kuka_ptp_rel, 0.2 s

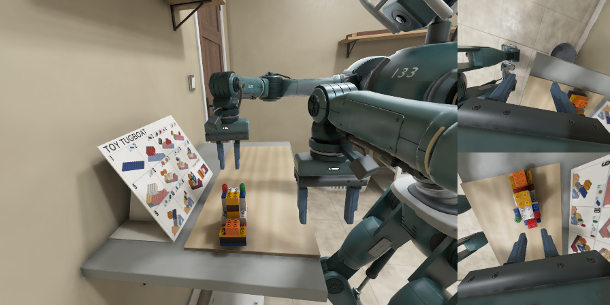R joints 92 12 -85 79 -89 96 -22, 494 -6 170, 1 1 -100, 100 -3 1, 29. L joints 88 58 -84 138 -88 94 -11, 302 193 137, 0 1 -100, 100 -2 0, 72. Torso joints 376. Base. Camera 437 571 401, 9 -94 -32, -99 -7 -7

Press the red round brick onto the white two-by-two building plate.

R: PTP_REL {A1 0.31, A2 9.81, A3 1.23, A4 11.49, A5 1.47, A6 1.37, A7 1.83}
R: GRIP(59.5)
L: PTP_REL {A1 -0.02, A2 0.07, A3 0.00, A4 0.01, A5 -0.01, A6 -0.03, A7 -0.07}
